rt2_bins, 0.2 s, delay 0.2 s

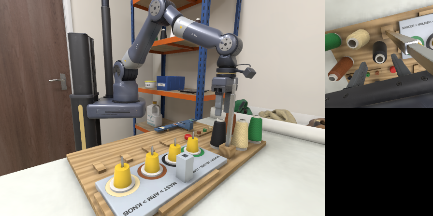R 442 -411 159, 0 1 -100, -79 -62 -1, 59. Base. Camera 150 -935 284, 13 97 -21, 99 -13 2

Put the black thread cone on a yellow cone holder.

0 125 130 114 127 129 130 116 128 128 128
